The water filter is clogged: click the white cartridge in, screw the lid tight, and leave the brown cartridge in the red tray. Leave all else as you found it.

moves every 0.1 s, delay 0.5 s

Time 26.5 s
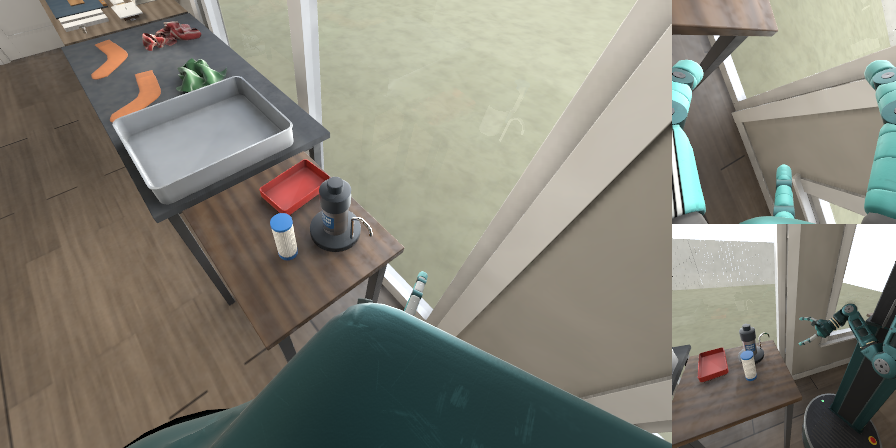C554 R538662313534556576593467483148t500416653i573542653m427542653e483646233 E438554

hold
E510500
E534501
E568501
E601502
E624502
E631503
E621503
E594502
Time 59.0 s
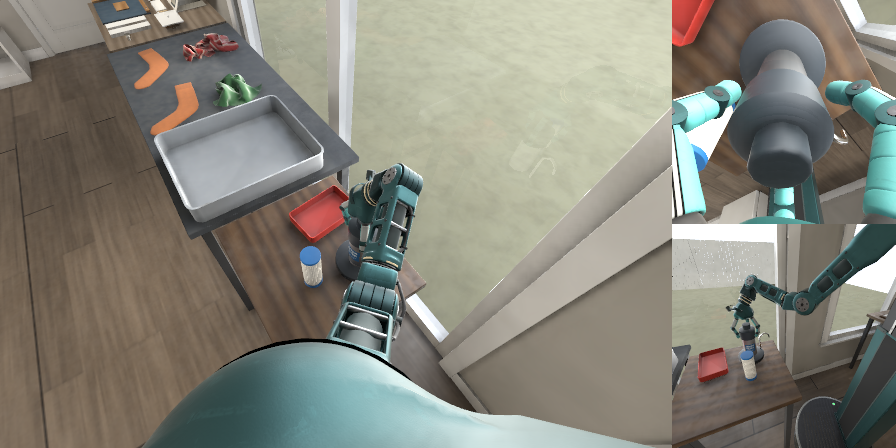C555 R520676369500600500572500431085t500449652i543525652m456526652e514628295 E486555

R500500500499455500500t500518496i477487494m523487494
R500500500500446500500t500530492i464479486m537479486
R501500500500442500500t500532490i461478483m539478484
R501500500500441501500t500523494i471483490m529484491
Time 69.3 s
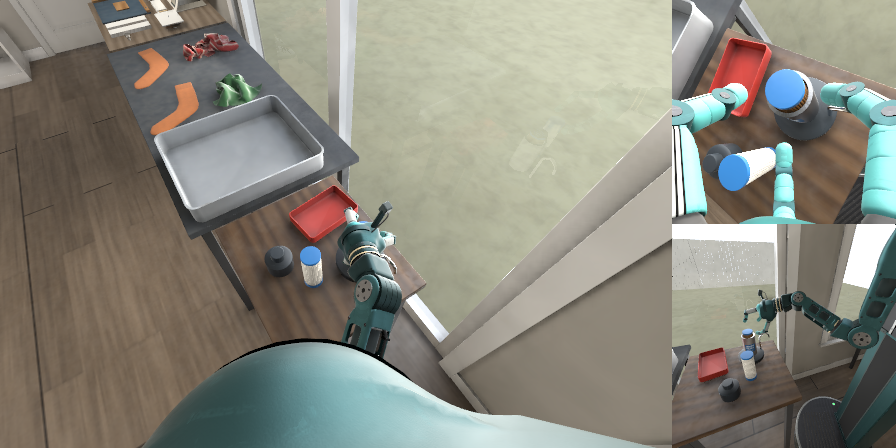C555 R518660356512571569547557433074t500454653i540523653m461523652e498647244 E486555

R502505512481507506500
R502505512482506505500
R502505512482506505500
R502505512482506506500
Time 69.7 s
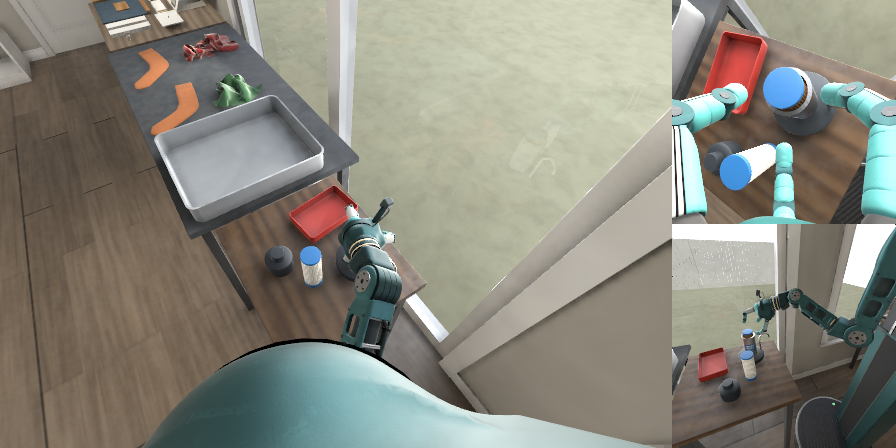C555 R518661358511578562543552426075t500454653i540523653m461523652e500646250 E486555

R502505513482506506500
R502506513482506505500t500503500i498499500m502499500
R502509511484505505500t500504499i495497499m505497499
R501512509488504504500t500512497i485491496m515491496
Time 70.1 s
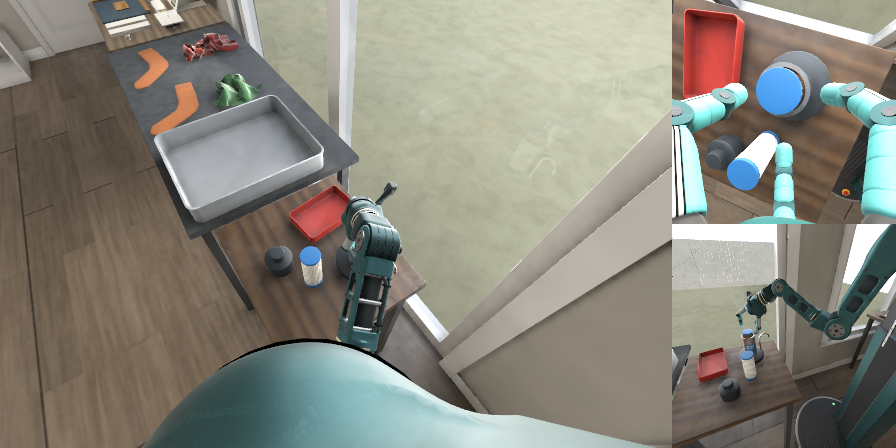C555 R519664362509592538532533411075t500454653i540523653m461523652e504643266 E486555

R501517505493502502500t500504500i497498500m503498500
R500520501t500506501i496498501m503498501
R500515499t500508502i495497502m501500502
Rt500507499i490494498m510494498
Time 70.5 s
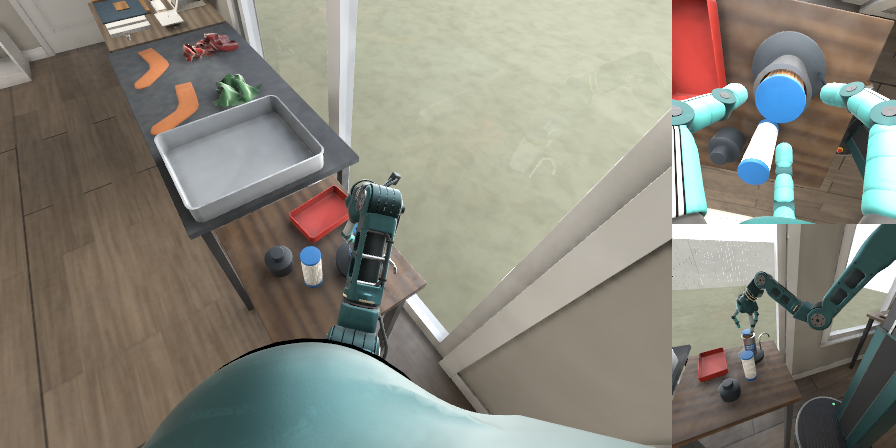C555 R520667367503599512521511403074t500455653i539523653m461522652e508637283 E486555

Rt500517494i477486490m524486490
Rt500527487i465480479m536479479
Rt500528487i464479478m537479478
hold
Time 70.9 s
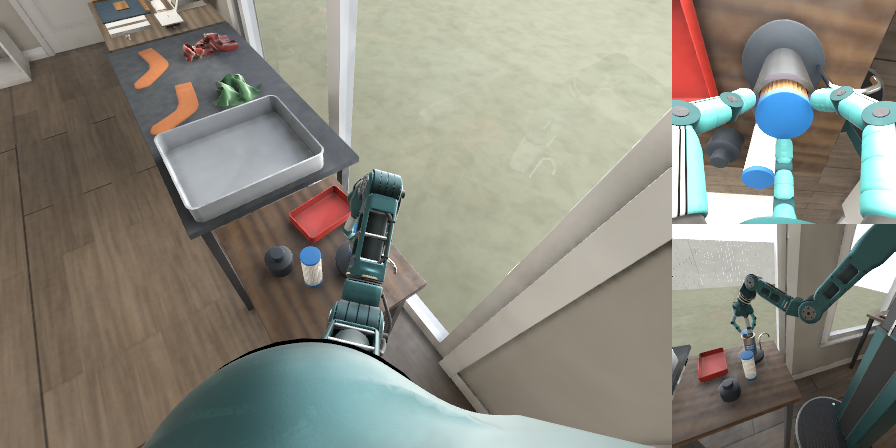C555 R520674369500600499518499402057t500463652i532518652m468518652e509633290 E486555

R500497500t500527487
R500494500
R500489501
R500483501
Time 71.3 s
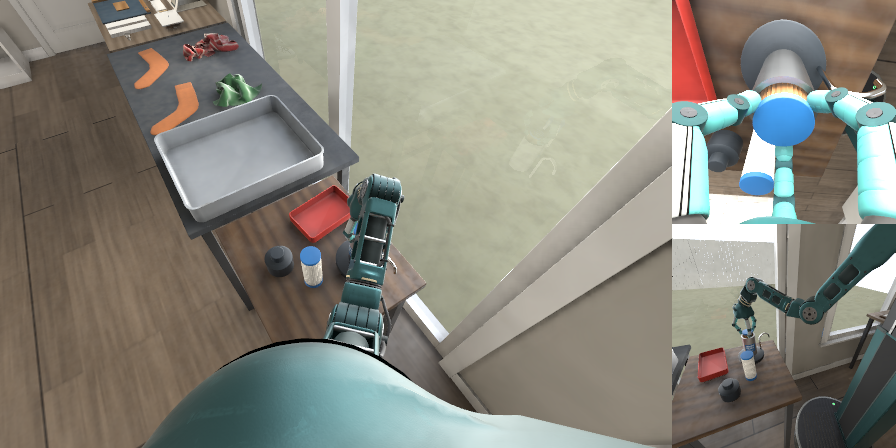C555 R520675369500600500518500402048t500468652i528516652m471516652e509633289 E486555

R500473501
R500467499
R500463499
R500459500
R500457500
